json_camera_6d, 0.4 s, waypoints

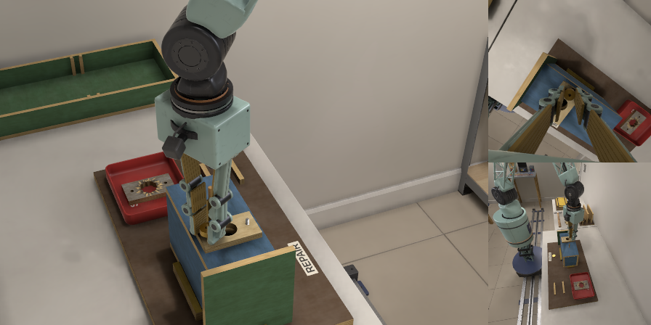R -59 98 1312, 0 78 62, -77 -40 50, 24. Camera 1094, 0 -78 -62
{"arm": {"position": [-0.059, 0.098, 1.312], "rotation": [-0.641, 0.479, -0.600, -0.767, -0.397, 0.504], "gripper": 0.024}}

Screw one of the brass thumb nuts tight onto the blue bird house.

{"arm": {"position": [-0.059, 0.098, 1.312], "rotation": [-0.979, 0.130, -0.157, -0.204, -0.607, 0.768], "gripper": 0.010}}
